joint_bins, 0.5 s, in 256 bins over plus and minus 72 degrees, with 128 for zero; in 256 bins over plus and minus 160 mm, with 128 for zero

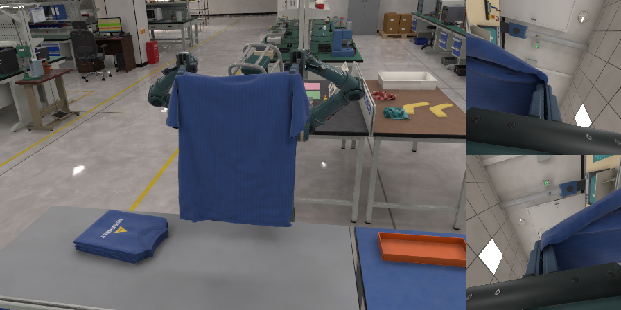R joints 138 45 -86 91 66 -61 -42, 541 -204 1567, 99 15 -4, -4 0 -100, 3. L joints 147 42 -98 91 69 -56 -37, 541 185 1571, 99 -13 -3, 3 -1 100, 2. Torso joints 445. Base. Camera 1876 243 1875, -89 -18 -41, -18 98 -4

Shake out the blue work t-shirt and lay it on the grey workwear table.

128 128 128 128 128 128 128 0 128 128 128 128 128 128 128 0 128 128 128 128
